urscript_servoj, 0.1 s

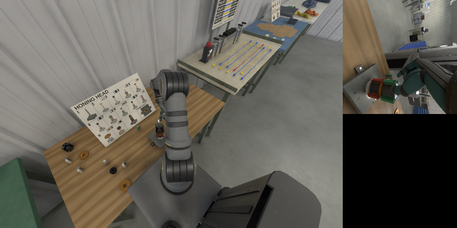R joints 43 42 15 93 -11 95 140, 317 -164 139, -8 50 -86, -99 -11 3, 16, tips 12 20 105, 13 59 106, 6 37 60. Torso joints 577. Base. Camera -8 105 761, 42 -43 -80, -72 -70 0
servoj([0.7588, 0.7249, 0.2589, 1.6253, -0.1868, 1.6555, 2.4452])
rq_move(205)
set_thumb([0.012, 0.020, 0.105])
set_index([0.013, 0.059, 0.106])
set_middle([0.006, 0.037, 0.060])
set_torso([0.577])
set_base([0.000, 0.000, 0.0000])

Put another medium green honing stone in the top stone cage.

servoj([0.6394, 0.6924, 0.2740, 1.5603, -0.2638, 1.6813, 2.4980])
rq_move(202)
set_thumb([0.012, 0.019, 0.105])
set_index([0.013, 0.060, 0.106])
set_middle([0.005, 0.037, 0.062])
set_base([0.000, 0.000, 0.0001])
